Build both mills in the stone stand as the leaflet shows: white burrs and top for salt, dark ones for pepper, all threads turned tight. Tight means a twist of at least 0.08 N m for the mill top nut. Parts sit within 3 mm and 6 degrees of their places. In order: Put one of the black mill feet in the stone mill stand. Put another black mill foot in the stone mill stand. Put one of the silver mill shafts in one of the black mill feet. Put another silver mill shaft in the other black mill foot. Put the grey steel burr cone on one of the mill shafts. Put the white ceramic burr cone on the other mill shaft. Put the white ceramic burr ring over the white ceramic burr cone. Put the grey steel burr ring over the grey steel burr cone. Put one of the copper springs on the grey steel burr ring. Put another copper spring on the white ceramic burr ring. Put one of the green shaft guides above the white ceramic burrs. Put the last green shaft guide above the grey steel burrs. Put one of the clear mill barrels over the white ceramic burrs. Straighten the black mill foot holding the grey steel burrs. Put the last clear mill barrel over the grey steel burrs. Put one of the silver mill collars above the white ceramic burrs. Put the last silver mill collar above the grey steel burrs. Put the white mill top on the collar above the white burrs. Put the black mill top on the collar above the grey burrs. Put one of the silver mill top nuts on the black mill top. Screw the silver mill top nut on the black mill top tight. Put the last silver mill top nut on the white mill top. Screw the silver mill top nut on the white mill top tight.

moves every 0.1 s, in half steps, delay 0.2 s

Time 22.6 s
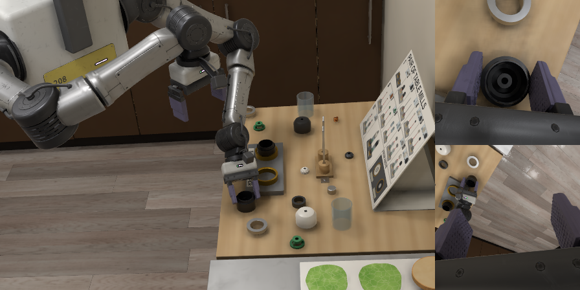C534 R469694568500600500425500434094e396674541 L485814633513571431402500481055e488740735

L508438517500490500500
L513428540500482500500
L523442569500478500500
L527472588500476500500e484446567
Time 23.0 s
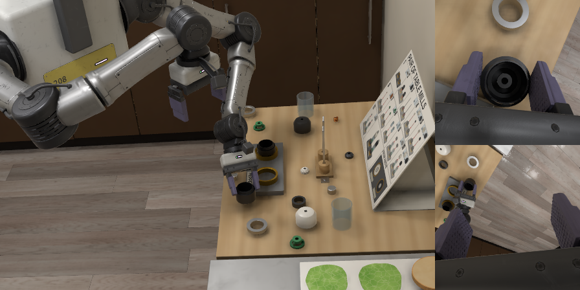C534 R469694567500600500425500434094e396674541 L486804637518571432403499474055e491733740

L533498599498474499500e476450566
L531508605499474497500e477450560
L531508596501476498500e484452548
L526508581500480500500
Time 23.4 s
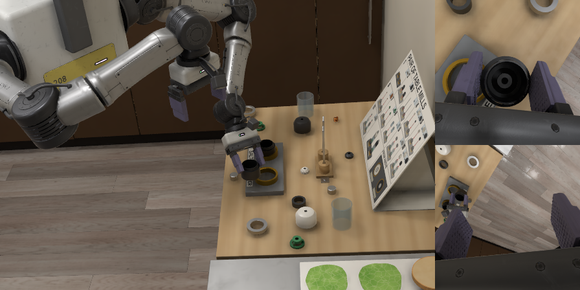C534 R469694568500600500425500434094e396674541 L492801656530570436410500457055e487721753

L518506554500486500500
L508504527
hold
hold
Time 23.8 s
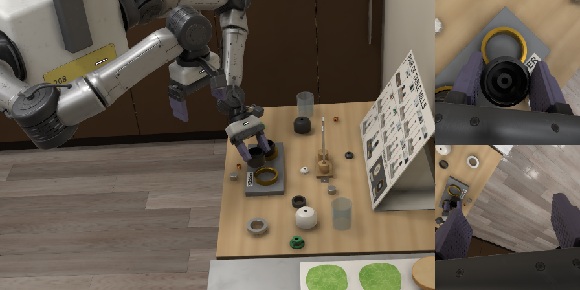C534 R469694568500600500425500434094e396674541 L496802669536570439414500449055e485715758

hold
L511504479
L523508457
L530508445
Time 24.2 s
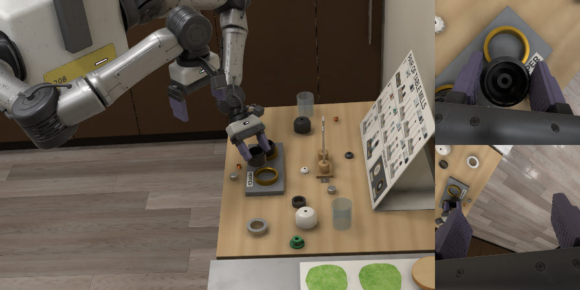C534 R469694568500600500425500434094e396674541 L497802668536571439414500448055e485716757

L525508452501500503500
L516512472
L507516490
L499520502
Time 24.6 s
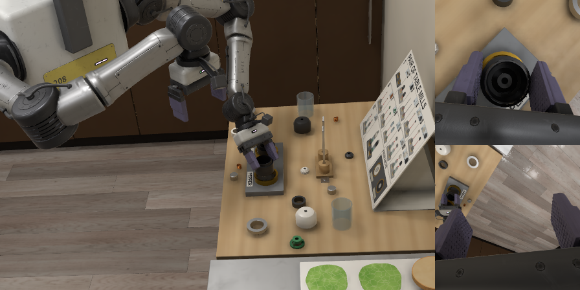C534 R469694568500600500425500434094e396674541 L502804658536571440414499448055e487722752

L497520501
L500520500
L500522500
hold
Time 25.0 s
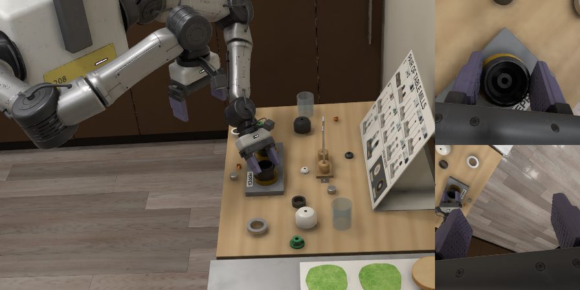C534 R469694568500600500425500434094e396674541 L502808658536571439414499448055e486726751

L500506500
hold
hold
L500500500
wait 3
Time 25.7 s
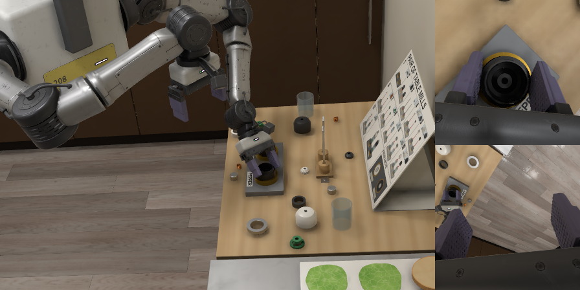C534 R469694568500600500425500434094e396674541 L502810658536571440414499448055e485727751

L500500500500500500523
hold
hold
hold
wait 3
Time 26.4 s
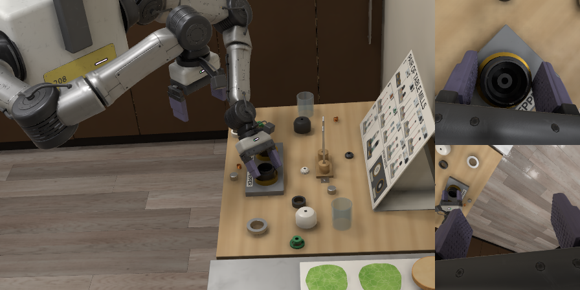C534 R469694568500600500425500434094e396674541 L502810658536571440414499448074e485727751

hold
L495492507
L485474524
L492452540504492502500
L520428544512474507500
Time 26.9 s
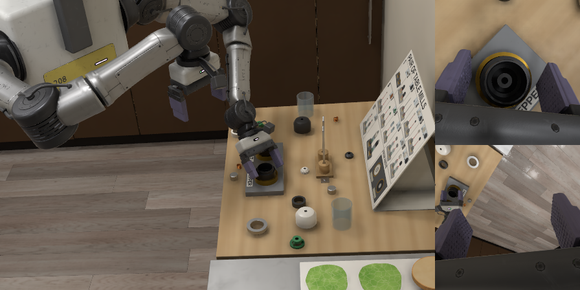C534 R469694567500600500425500434094e396674541 L501809659536571439414499448078e485724753

L552414536519458512500
L571412528521450518500
L578416527520448519500
L582418527519448521500
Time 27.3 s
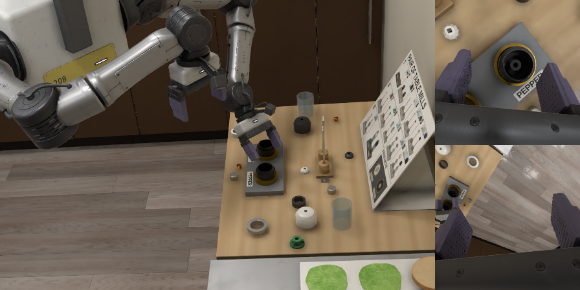C534 R469694568500600500425500434094e396674541 L506794667542578454426500432078e495706753

L588426527517450522500
L597438528514450523500
L600452530511450524500
L605464530509450525500
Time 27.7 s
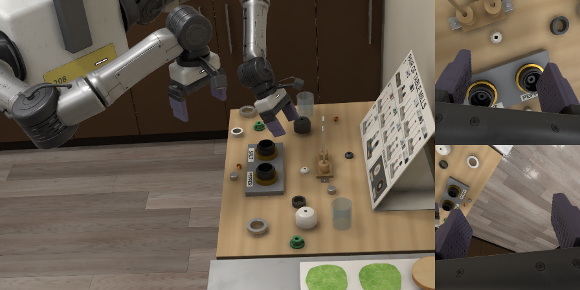C534 R469694568500600500425500434094e396674541 L523778673541589479455500411078e501689749

L597484527505454524500
L568514518504466517500
L535532511502480510500
L511526505
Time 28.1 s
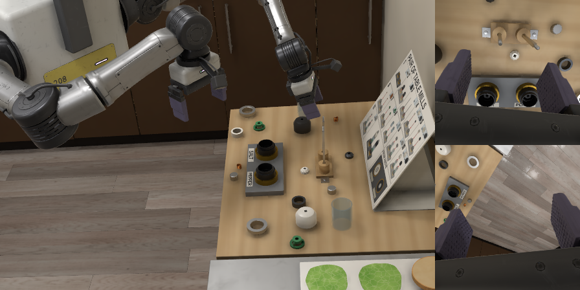C534 R469694568500600500425500434094e396674541 L544772679529596496487499401078e501694748

L504508502
L502500501500500500500
hold
hold
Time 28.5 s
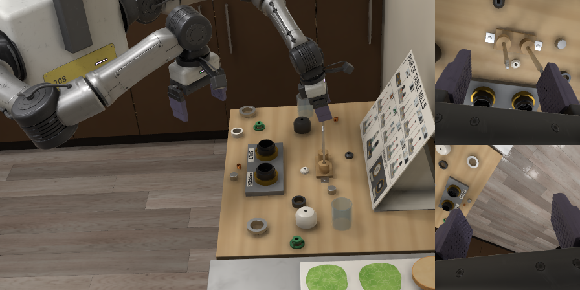C534 R469694568500600500425500434094e396674541 L547776680526596498493500400078e501699748

L500500500500500500460
L500500500500500500460
L500500500500500500460
L500500500500500500460
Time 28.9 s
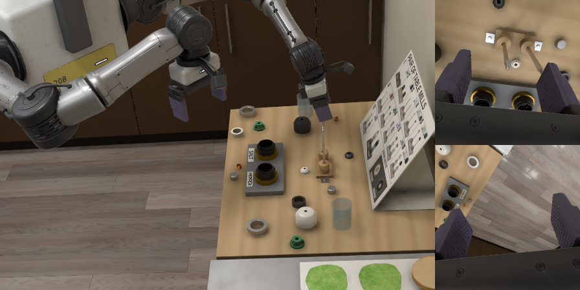C534 R469694568500600500425500434094e396674541 L547776680526597498493500400074e501699748

L500500500500500500465
hold
hold
hold
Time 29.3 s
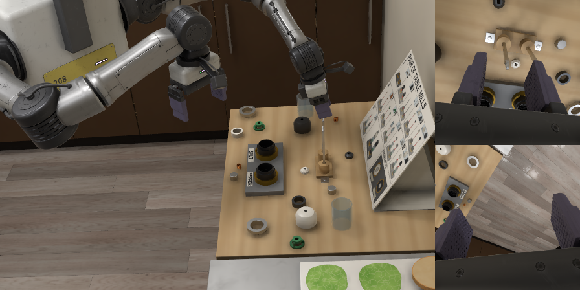C534 R469694568500600500425500434094e396674541 L547776680526597498493500400038e501699748

hold
hold
L500508500
L501524498501500503500
L502544496
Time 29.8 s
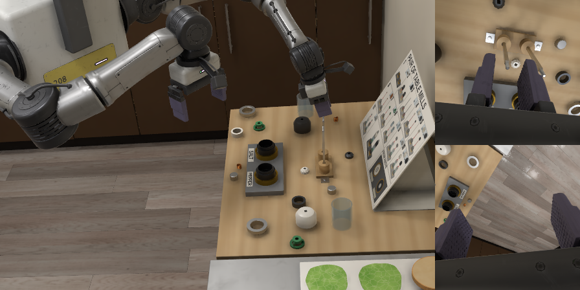C534 R469694568500600500425500434094e396674541 L547777680526597498493500400030e501699748

L502560496503500503500
L499564497501500503500
L498556499
L500538500
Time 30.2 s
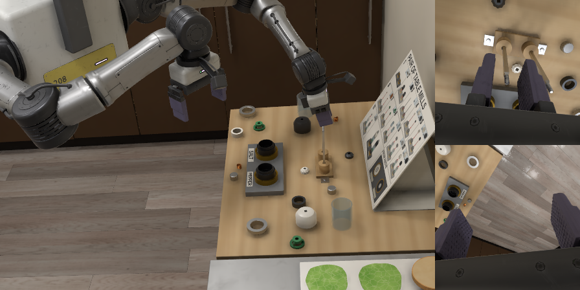C534 R469694568500600500425500434094e396674541 L547788679523597499493501400030e499711745

L500518500e493522497
hold
hold
hold
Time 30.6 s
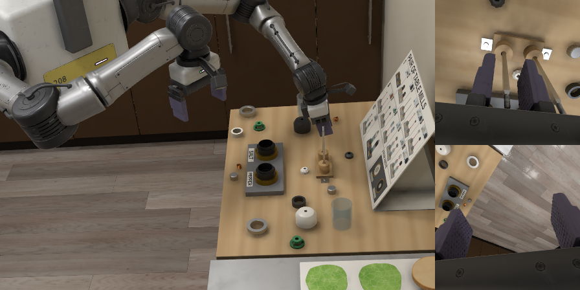C534 R469694568500600500425500434094e396674541 L547793679523597499493501400030e498715744

L500500500500500500471
hold
hold
hold
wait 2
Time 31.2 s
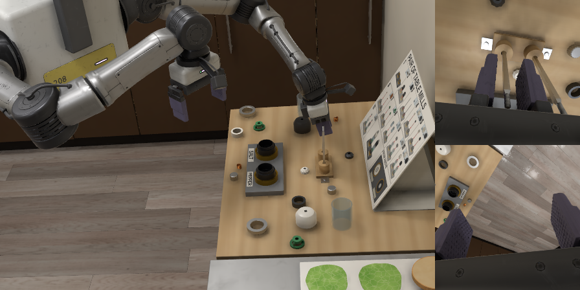C534 R469694568500600500425500434094e396674541 L547793679523597499493501400017e498715744

hold
hold
L502490501
L502464501
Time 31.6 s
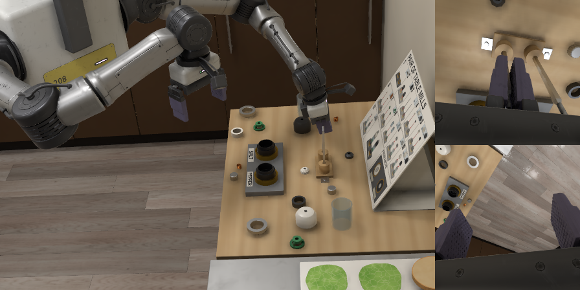C534 R469694568500600500425500434094e396674541 L547793679523597499493501400006e498715744

L493438501
L470426509500498500500
L443436517500496500500
L415460525500496500500
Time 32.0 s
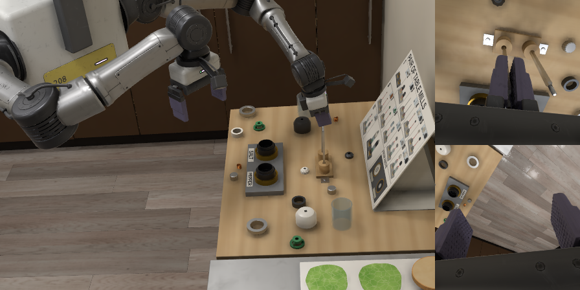C534 R469694568500600500425500434094e396674541 L544782680524597499494501400006e499705747

L397480527500494500500
L390488529500494500500
L390490529500494500500
L389492531500494500500
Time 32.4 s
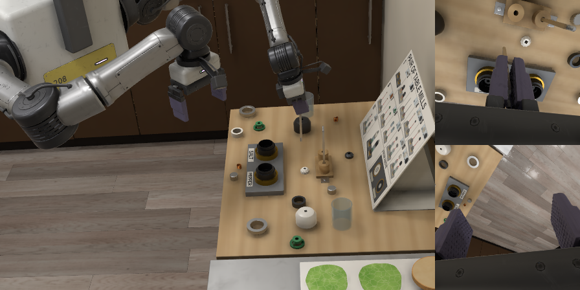C534 R469694568500600500425500434094e396674541 L525776685525597500497501400005e502680748

L399500528500494500500
L423518521
L451528514498498499500
L475520507
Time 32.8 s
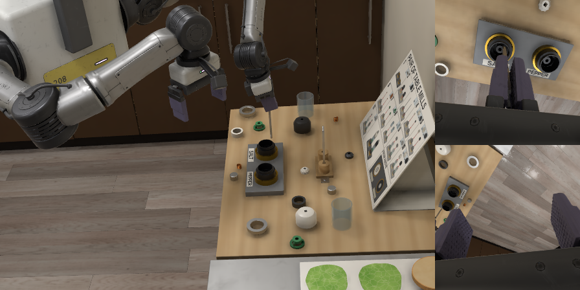C534 R469694568500600500425500434094e396674541 L505776690526597501501500400005e503674746

L492506503500498500500
L500500500
hold
hold
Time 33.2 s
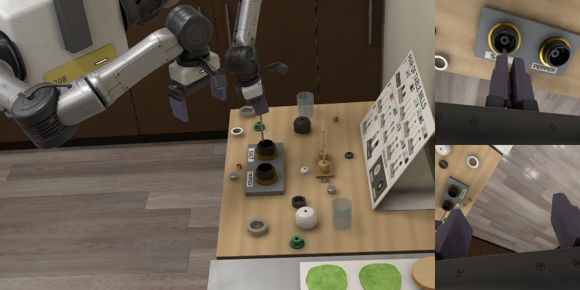C534 R469694568500600500425500434094e396674541 L502779691526597501502500400005e502677747

L507516499
L513532499
L511536500
L504526502
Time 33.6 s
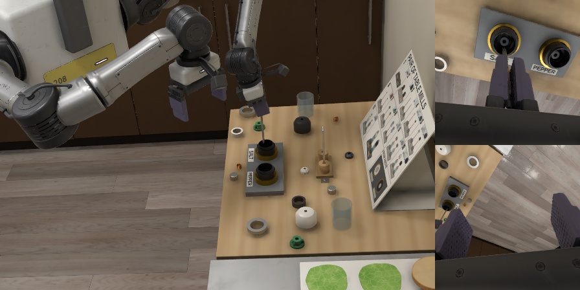C534 R469694568500600500425500434094e396674541 L504782691526597501502500400005e502681748

L500520500
L500520500
L500522500
L498522499
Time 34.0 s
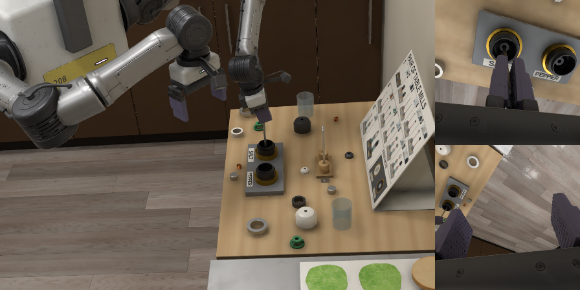C534 R469694568500600500425500434094e396674541 L504787691526597501502500400005e501687750

L500514500
hold
hold
L498500499
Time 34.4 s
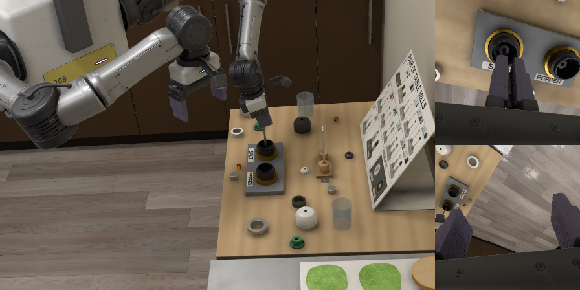C534 R469694568500600500425500434094e396674541 L504790691526597501502500400006e500690750

hold
hold
L500500500
L500500500500500500525
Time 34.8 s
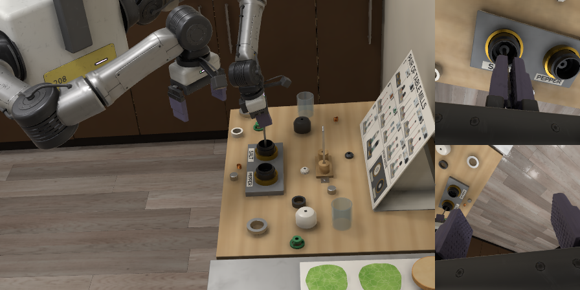C534 R469694568500600500425500434094e396674541 L504790691526597501502500400005e500690750

hold
hold
hold
hold
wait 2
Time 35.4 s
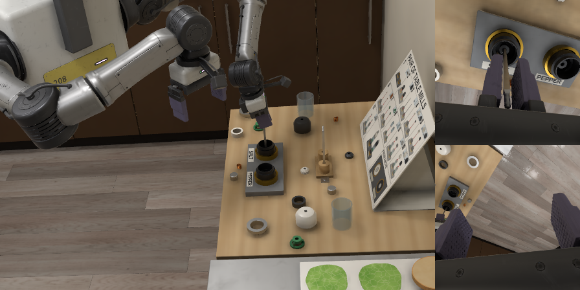C534 R469694568500600500425500434094e396674541 L504790691526597501502500400024e500690750

hold
hold
L496482500
L491458501
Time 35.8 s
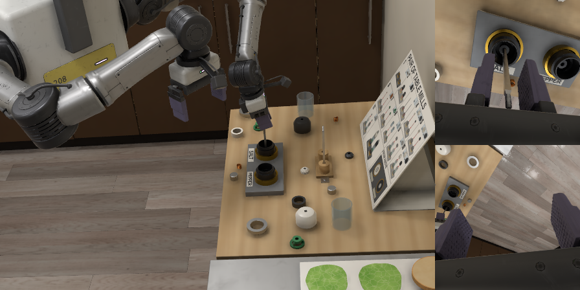C534 R469694568500600500425500434094e396674541 L504790691526597501502500400030e500690750

L513444501
L550448500500502500500
L584462497500504500500
L599474497500506500500
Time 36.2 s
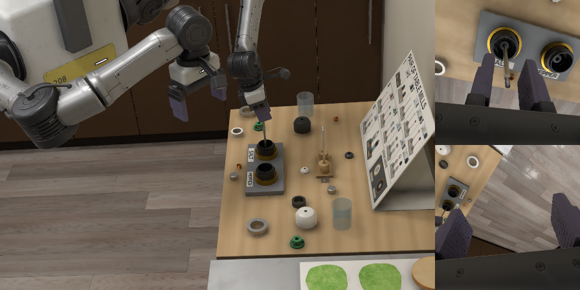C534 R469694568500600500425500434094e396674541 L507781691526596501501500400030e502678747

L602480485500506500500
L600482469500506500500
L591484445
L576484430500504500500
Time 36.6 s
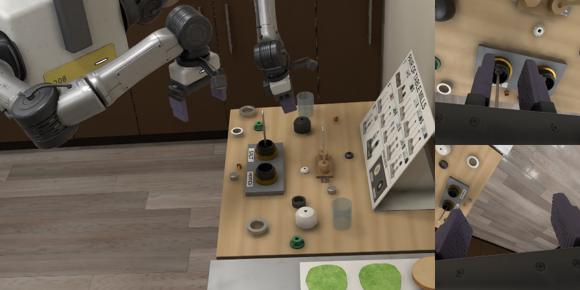C534 R469694568500600500425500434094e396674541 L528776688526597500497501400030e503675746

L563484418500504500500
L553486412500504500500
L540502422498504499500
L525526448499504497500
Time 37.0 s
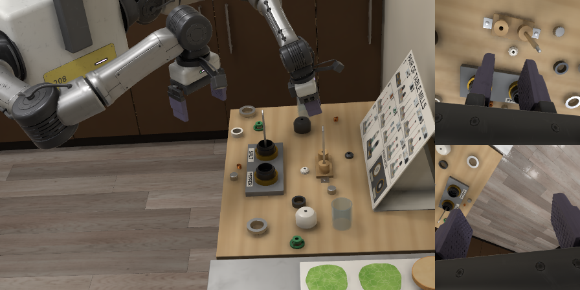C534 R469694568500600500425500434094e396674541 L542772673525597499495500400030e499708746

L509530478501502498500
L501518494
hold
hold
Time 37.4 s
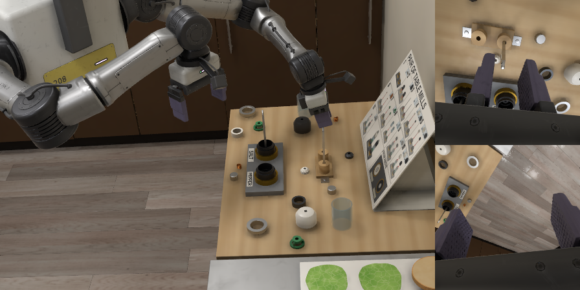C534 R469694568500600500425500434094e396674541 L545777666525597498493500400030e499719740

L501518503498500499500
L502538505496500500500
L499558506
L499562502496500500500
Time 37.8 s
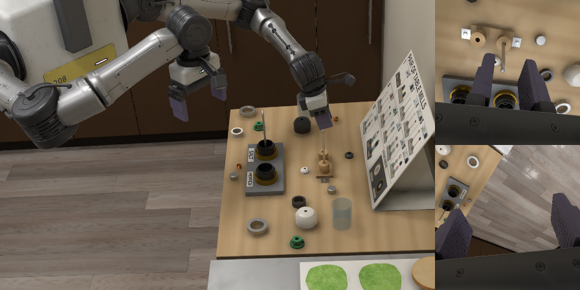C534 R469694568500600500425500434094e396674541 L545780666526597497493499400030e498720740

L501558498
L501544498
L500524500
hold
